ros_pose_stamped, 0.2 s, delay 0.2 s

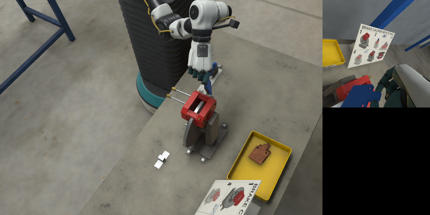R 538 -497 1110, -8 -11 -99, 55 -83 5, 6, tips 18 31 107, 18 61 109, 6 45 63, -10 43 56, -22 42 51. Base. Camera 853 -1031 1950, -38 37 -85, 82 55 -13
pose: {position: {x: 0.5379, y: -0.4974, z: 1.1097}, orientation: {x: 0.956, y: 0.285, z: -0.057, w: 0.042}}
gripper: {position: 0.0062}
thumb: {thumb_x: 0.0180, thumb_y: 0.0315, thumb_z: 0.1066}
index: {index_x: 0.0179, index_y: 0.0607, index_z: 0.1087}
middle: {middle_x: 0.0063, middle_y: 0.0448, middle_z: 0.0627}
ring: {ring_x: -0.0099, ring_y: 0.0430, ring_z: 0.0557}
little: {little_x: -0.0219, little_y: 0.0421, little_z: 0.0506}
base: {forward: 0.0000, left: 0.0000, turn_left: 0.000}

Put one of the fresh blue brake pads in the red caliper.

pose: {position: {x: 0.5370, y: -0.5255, z: 1.1085}, orientation: {x: 0.991, y: 0.125, z: -0.053, w: 0.015}}
gripper: {position: 0.0000}
thumb: {thumb_x: 0.0197, thumb_y: 0.0483, thumb_z: 0.0974}
index: {index_x: 0.0219, index_y: 0.0422, index_z: 0.0969}
middle: {middle_x: 0.0063, middle_y: 0.0448, middle_z: 0.0626}
ring: {ring_x: -0.0100, ring_y: 0.0433, ring_z: 0.0556}
little: {little_x: -0.0216, little_y: 0.0421, little_z: 0.0505}
base: {forward: 0.0000, left: -0.0001, turn_left: 0.000}
